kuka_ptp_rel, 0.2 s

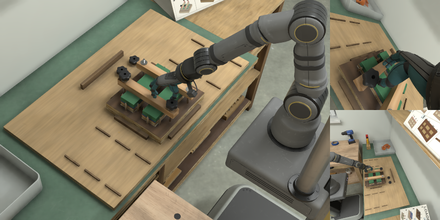R joints -8 8 12 131 -28 5 28, 438 148 142, 0 0 -100, 95 31 0, 41, tips 8 17 104, 18 70 105, 4 71 105. Torso joints 544. Base. Camera -111 1003 1326, 34 -53 -78, -80 -60 6

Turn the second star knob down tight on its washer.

PTP_REL {A1 -0.32, A2 -0.43, A3 1.78, A4 0.71, A5 0.72, A6 -0.29, A7 -0.98}
GRIP(53.3)
SET_thumb({thumb_x 0.1, thumb_y -4.4, thumb_z -0.6})
